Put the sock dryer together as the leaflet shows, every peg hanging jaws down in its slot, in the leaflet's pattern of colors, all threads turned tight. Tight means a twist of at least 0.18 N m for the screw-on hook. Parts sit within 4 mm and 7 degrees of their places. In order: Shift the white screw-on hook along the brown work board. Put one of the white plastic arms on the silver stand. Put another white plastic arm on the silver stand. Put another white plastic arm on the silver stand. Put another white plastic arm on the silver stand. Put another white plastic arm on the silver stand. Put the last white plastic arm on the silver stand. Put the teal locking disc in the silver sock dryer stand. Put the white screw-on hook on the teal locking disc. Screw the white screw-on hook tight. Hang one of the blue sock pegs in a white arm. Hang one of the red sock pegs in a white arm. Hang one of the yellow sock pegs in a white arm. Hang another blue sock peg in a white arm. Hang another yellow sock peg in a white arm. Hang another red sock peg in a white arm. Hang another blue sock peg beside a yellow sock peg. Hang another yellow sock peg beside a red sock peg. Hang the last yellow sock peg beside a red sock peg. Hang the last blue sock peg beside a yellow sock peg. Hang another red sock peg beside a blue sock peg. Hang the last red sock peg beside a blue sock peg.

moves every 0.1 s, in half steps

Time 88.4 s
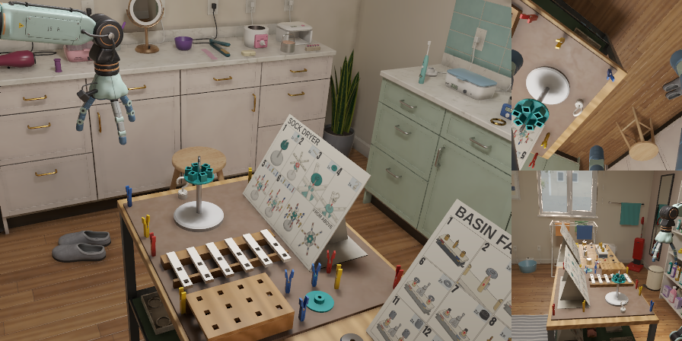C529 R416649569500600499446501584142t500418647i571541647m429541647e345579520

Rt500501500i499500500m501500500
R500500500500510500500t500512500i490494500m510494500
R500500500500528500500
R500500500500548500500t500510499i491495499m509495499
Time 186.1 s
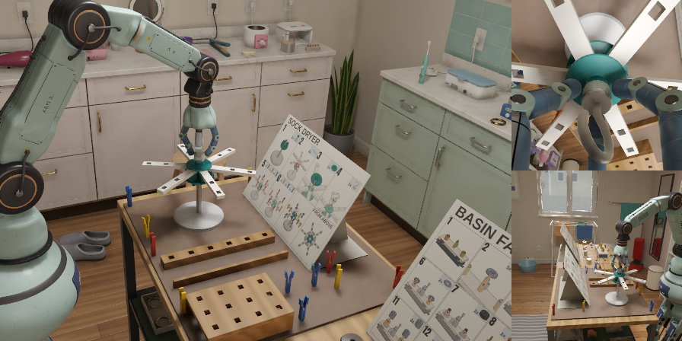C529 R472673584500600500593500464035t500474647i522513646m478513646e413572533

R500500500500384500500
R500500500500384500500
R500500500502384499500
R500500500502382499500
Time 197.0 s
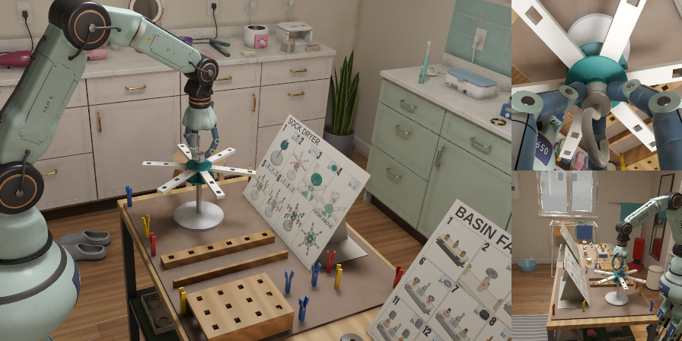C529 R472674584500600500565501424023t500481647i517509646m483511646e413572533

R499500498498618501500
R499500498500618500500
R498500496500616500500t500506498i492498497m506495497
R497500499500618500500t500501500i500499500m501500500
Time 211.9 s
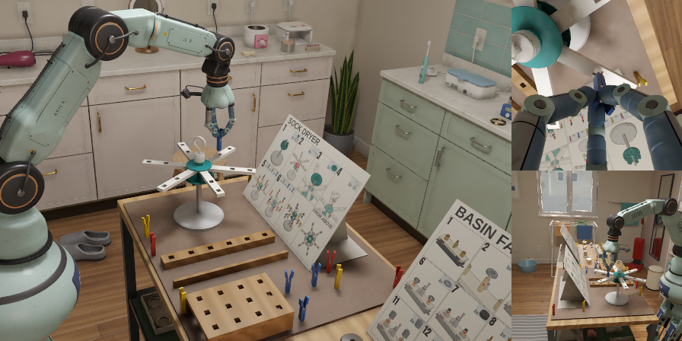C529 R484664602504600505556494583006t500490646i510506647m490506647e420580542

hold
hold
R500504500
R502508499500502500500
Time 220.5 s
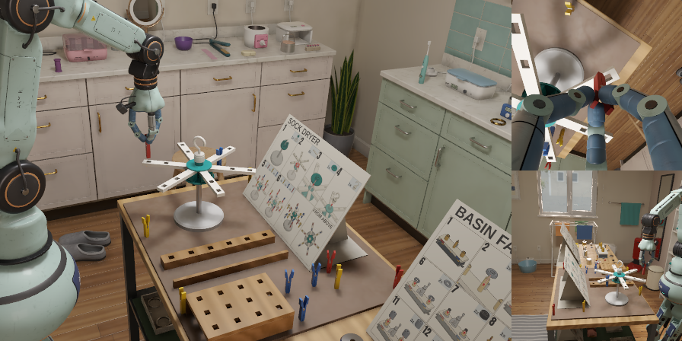C529 R439660583499600502455498589006t500489647i510505647m490505647e391561518

R574494592503502501500
R584502580504502500500
R583510563
R572516544502502499500m507498497
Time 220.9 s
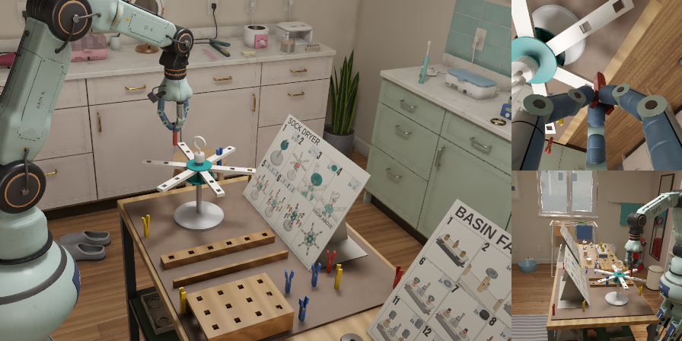C529 R456660600499600503456496590006t500489647i510505647m490505647e405569534

R546522525502502499500
R521526512
R506518504
hold
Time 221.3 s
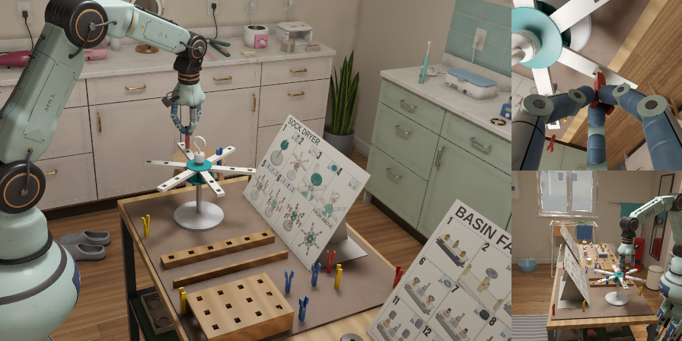C529 R462664604498600504457496590006t500489647i510505647m490505647e410573539

hold
hold
R500504500
R503508501501502497500
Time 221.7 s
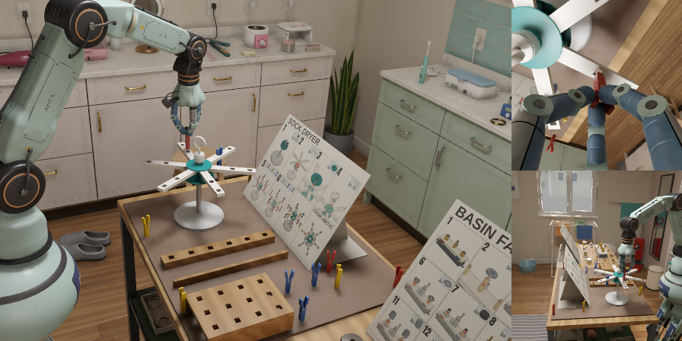C529 R462665604499600504457496590006t500489647i510505647m490506647e410573539

R503512501
R500512500500500500500
R500512500
R500512500
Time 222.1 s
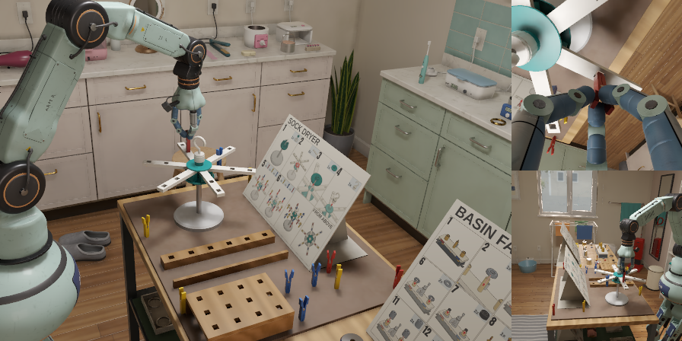C529 R463667604500600504457496590006t500489647i510505647m490506647e410573539

hold
hold
R500500500
hold
R500504500
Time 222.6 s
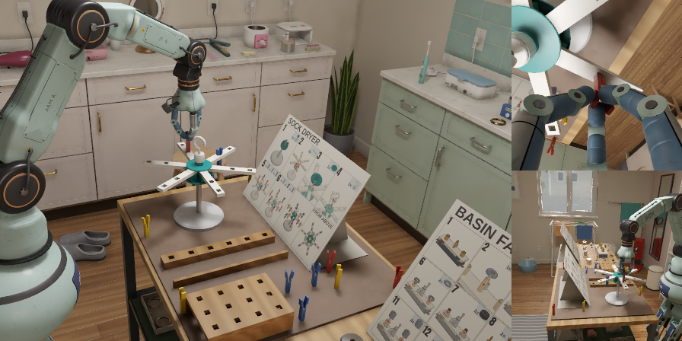C529 R463668604500600504457496590006t500489647i510505647m490506647e410573540

R500518500
R500532500
R500538500
R500536500
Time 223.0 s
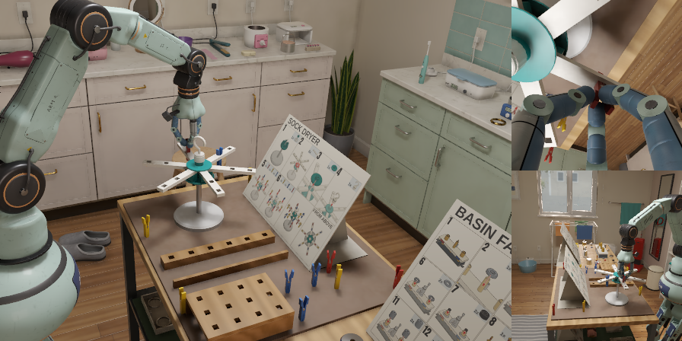C529 R463675604500600504457496590006t500489647i510505647m490506647e412575541

R500526500
R500516500t500502499i495499498m505498498
R499510498498500501500t500501499i498500499m502499499
R500506500t500499500i501500500m499501500
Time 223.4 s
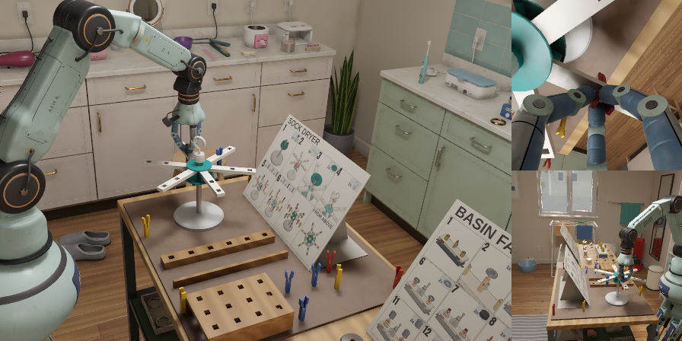C529 R462678604499600504457496590007t500489646i510506647m490506647e413576542

R500504500t500497500i503501500m497502500
Rt500495500i504502500m496503500
Rt500495500i505503499m495503499
Ri503502499m497502499
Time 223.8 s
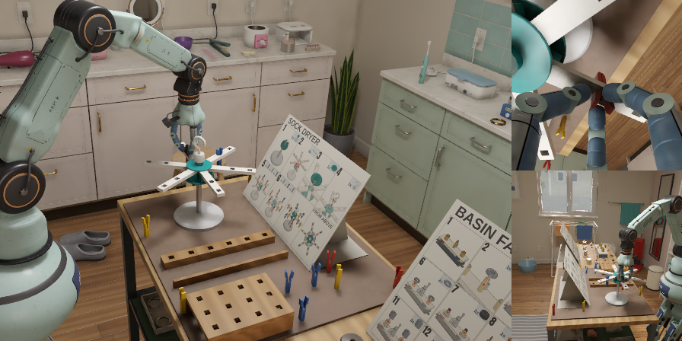C529 R462679604499600503457497590017t500484647i514508647m486508647e413576543

R500496500t500497500i503502500m497501500
R500478500500502500500i501501500
R497456499500506500500m499500500
R481442493500526500500
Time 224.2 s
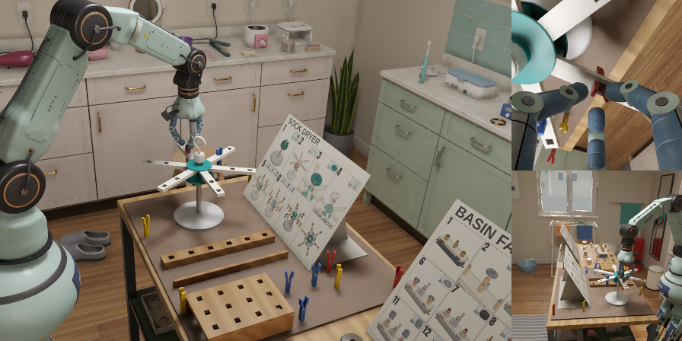C529 R462672604499600504462497592021t500481646i516509646m484509647e412575541

R463440481500548500500
R445460461498564501500
R438486445498572501500
R439510433498580501500
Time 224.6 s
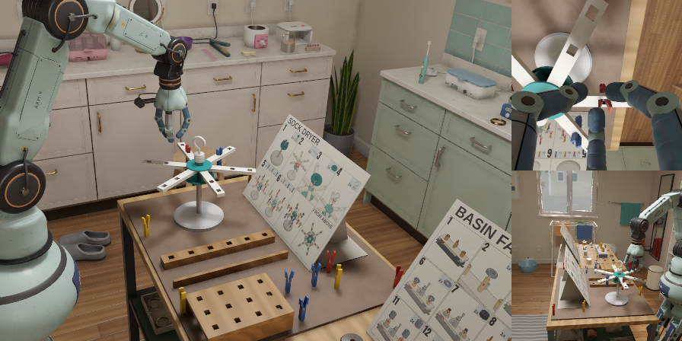C529 R450666594502600503511497599021t500481646i516509646m484509646e402567531

R445526426498586501500
R452538427500586500500
R456542428499588498500
R463546427499588498500
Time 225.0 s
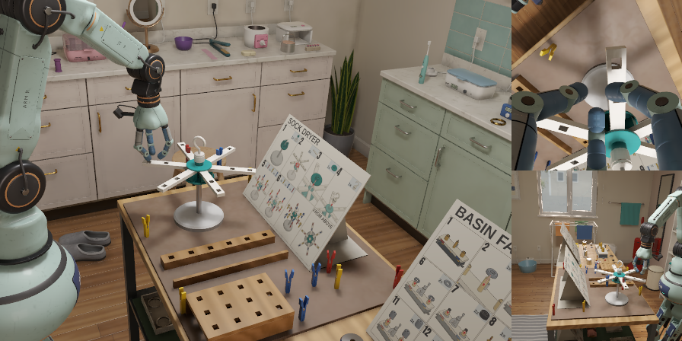C529 R440674578505600501569496572021t500481646i516509646m484509646e394562521

R467550427502588499500
R473556426501588497500
R481562428501586497500
R499570439503580497500
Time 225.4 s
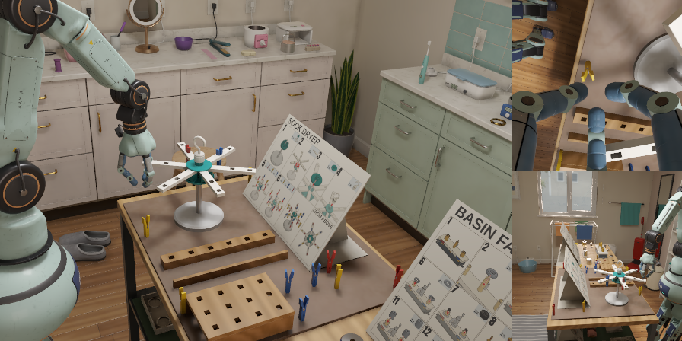C529 R435687562507600499599493515021t500481646i516509646m484509646e391561517

R513574455503570497500
R515564476501552497500
R512546492501532497500
R506524499501516497500
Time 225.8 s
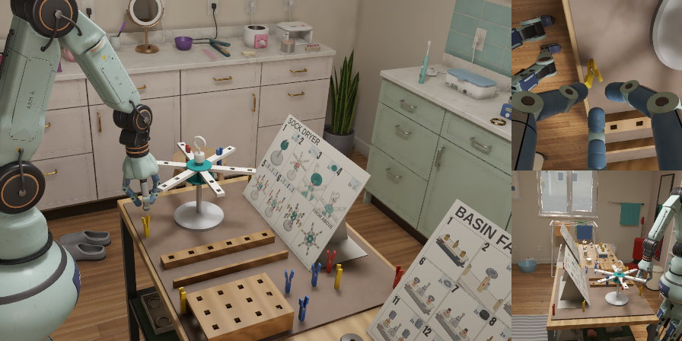C529 R438699557508600498598492481021t500481646i516509646m484509646e399564523

hold
hold
hold
R503524501500504500500
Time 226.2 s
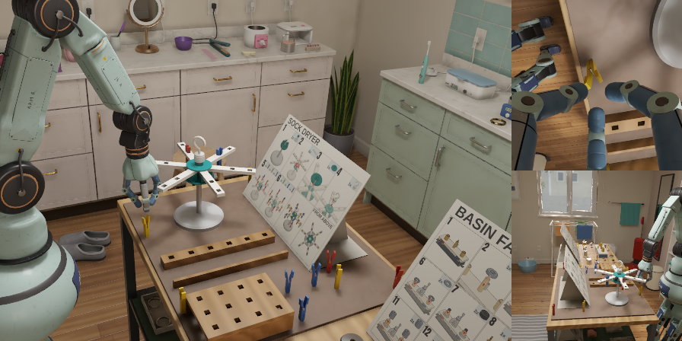C529 R438700557509600498597491479021t500481646i516509646m484509646e400564524

R503548503500506500500
R503554503500504500500
R503544501
R500526500
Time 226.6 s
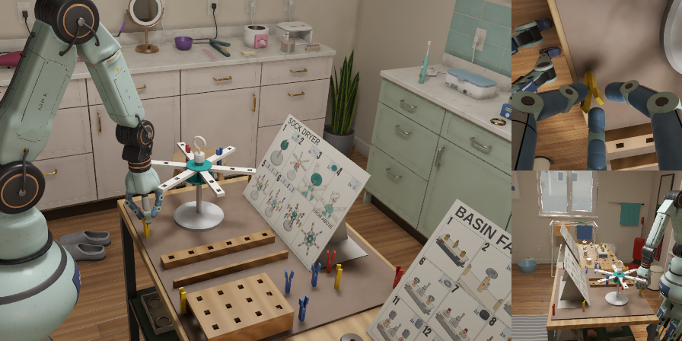C529 R438711558508600498597491477021t500481646i516509646m484509646e407569531

hold
hold
Rt500505500i496498500m504498500
hold
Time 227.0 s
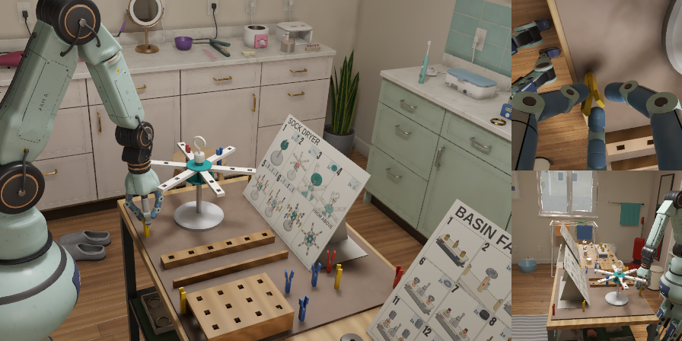C529 R438711558509600498597491477017t500484647i514508646m485508647e408569532

Rt500505500i496498500m504498500
Rt500505500i496498500m504498500
Rt500505500i496498500m504498500
Rt500500499i496498500m500499500
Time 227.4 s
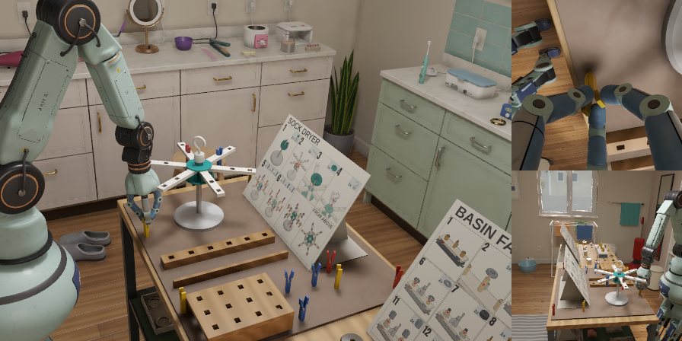C529 R438711558509600498597491477009t500488647i510507647m489507647e408569532

Rt500502499i498498499m503498499
Rt500504498i497497497m505497497
Ri498498498
hold
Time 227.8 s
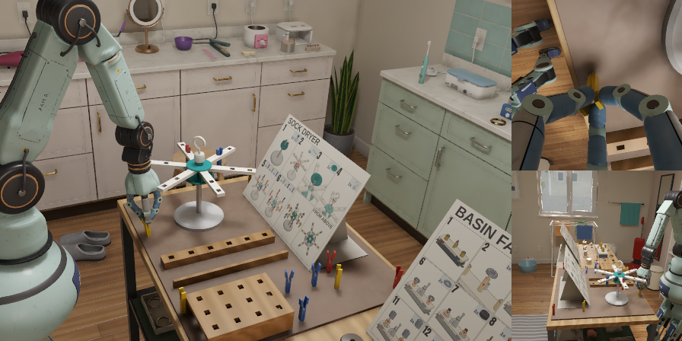C529 R438711558509600498597491477007t500489646i509506646m490507646e408569532

Rm503497498
Ri497498499
hold
R500496500
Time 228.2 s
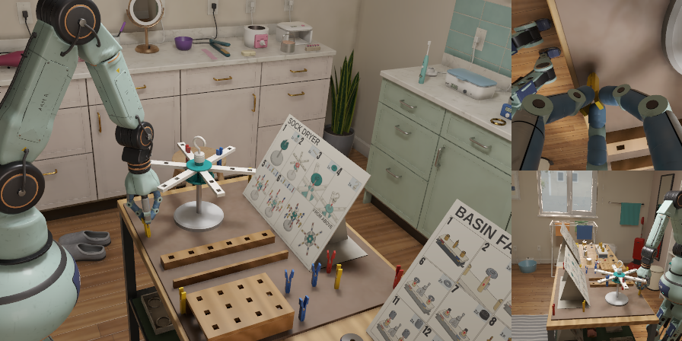C529 R438711558509600498597491477007t500489646i509506646m490506646e408569532

R500478500
R500454500500502500500
R500424500501504502500
R502400504501508502500
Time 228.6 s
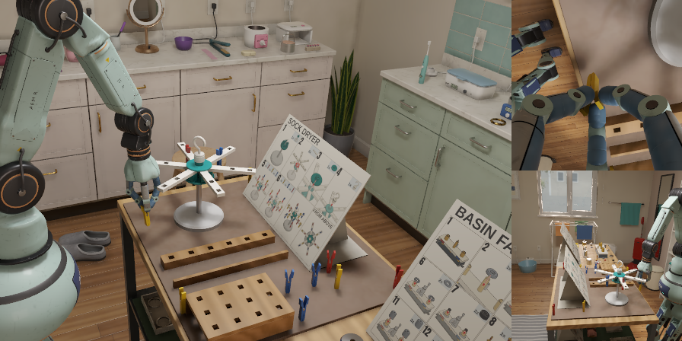C529 R438698558508600498596492474007t500489647i509505646m490506646e401565525

R507388510501518502500
R513384514502528504500
R527388521502534505500
R542394525501538506500
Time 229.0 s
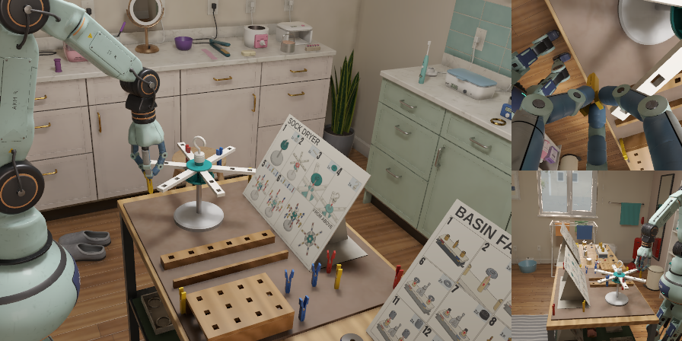C529 R443673562506600499589494454007t500489647i509505646m490506646e389560513

R564406526501540506500
R581422525500540504500
R595438525500542504500
R606450525500542504500
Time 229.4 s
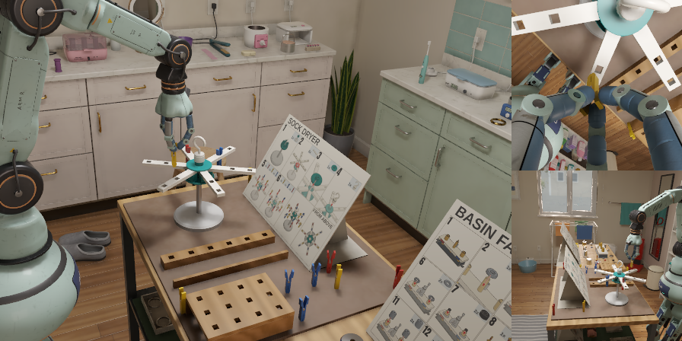C529 R461657567501600498570498429007t500489647i509505646m490506646e395561516

R610464525500538504500
R612476531499538503500
R613492537499536503500
R609512543499530503500
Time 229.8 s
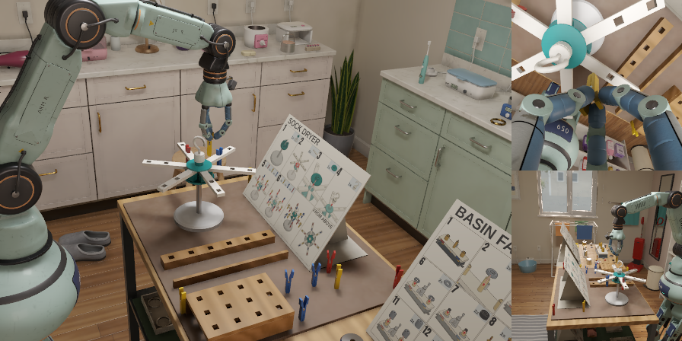C529 R484653574497600498549499413007t500489647i509505646m490506646e413570527

R592534549498520501500i498497498m503496498
R573550546499512498500
R542550529
R517542512
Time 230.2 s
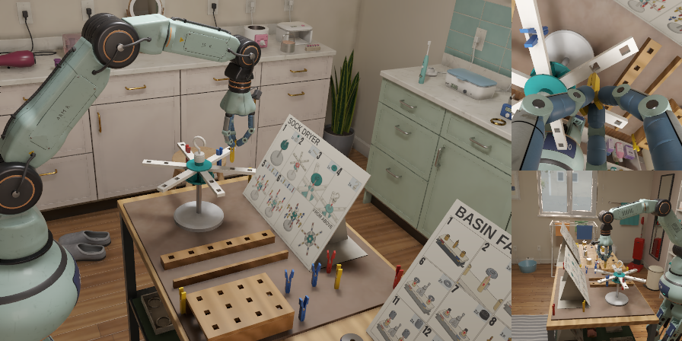C529 R497662582497600497542499409007t500489647i509505646m489506646e428582536

R504524505
hold
hold
hold
R501506497502498504500
